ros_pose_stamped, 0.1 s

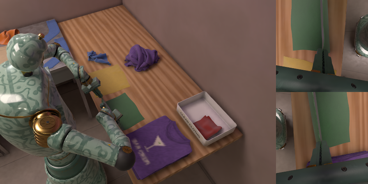R 371 -106 891, 35 33 -87, 89 17 43, 2. L 351 122 890, 35 -33 -88, -89 16 -42, 2. Base. Camera 192 -804 1984, 27 58 -77, 89 -45 -3
right_pose: {position: {x: 0.3705, y: -0.1059, z: 0.8912}, orientation: {x: 0.594, y: 0.764, z: 0.249, w: 0.039}}
right_gripper: {position: 0.0019}
left_pose: {position: {x: 0.3509, y: 0.1219, z: 0.8897}, orientation: {x: -0.600, y: 0.760, z: -0.247, w: 0.035}}
left_gripper: {position: 0.0018}
base: {forward: 0.0000, left: 0.0000, turn_left: 0.000}

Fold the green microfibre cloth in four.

right_pose: {position: {x: 0.3866, y: -0.1059, z: 0.8983}, orientation: {x: 0.610, y: 0.765, z: 0.205, w: -0.015}}
right_gripper: {position: 0.0000}
left_pose: {position: {x: 0.3678, y: 0.1230, z: 0.8958}, orientation: {x: -0.616, y: 0.760, z: -0.204, w: -0.019}}
left_gripper: {position: 0.0002}
base: {forward: 0.0000, left: 0.0001, turn_left: 0.000}
